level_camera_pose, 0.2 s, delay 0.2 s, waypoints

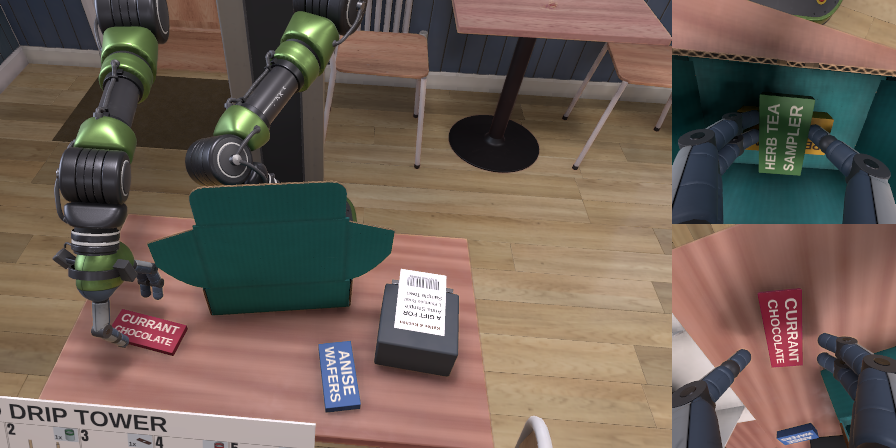R -297 681 414, 13 99 -3, 25 0 97, 72, tips 0 -45 146, 12 44 147, -12 44 147. L -86 699 549, 0 100 0, 100 0 9, 49, tips 0 34 145, 12 -33 147, -12 -33 147. Base. Camera 742, 2 74 67, 100 -2 0
R426670354513599497525500597072t500500500i500500500m500500500 L478675387500600500600500509049t500500500i500500500m500500500 B500500500

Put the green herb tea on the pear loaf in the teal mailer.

R426670354513599497526500597072i500501500 L478675387500600500600500508064t500508500i500493500m500493500
